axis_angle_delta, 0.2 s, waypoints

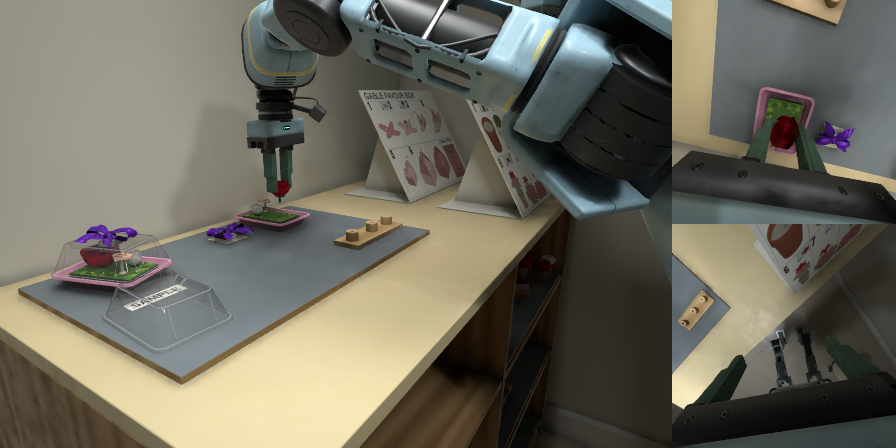R 401 -8 298, 0 0 -100, 0 -100 0, 110. L 618 420 93, 0 -1 -100, -54 84 -1, 32. Base. Camera -196 683 259, 87 -41 -28, -43 -90 -1

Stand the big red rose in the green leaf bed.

right position: 0.0 0.0 0.0
left position: 0.4 0.3 -0.1; rotation: 0.43 -0.85 -0.31 0.3; gripper: 3.1
base: 0.0 0.0 0.0
